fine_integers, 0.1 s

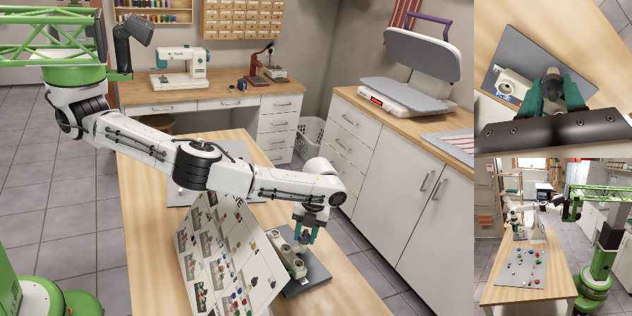R 903 -276 75, 0 0 -100, 82 -57 0, 35. Base. Camera 466 -865 769, 28 80 -53, 96 -29 7
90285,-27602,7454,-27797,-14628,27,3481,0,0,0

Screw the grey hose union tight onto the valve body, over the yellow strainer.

90293,-27611,7417,-30616,-7010,20,70,2,-11,0
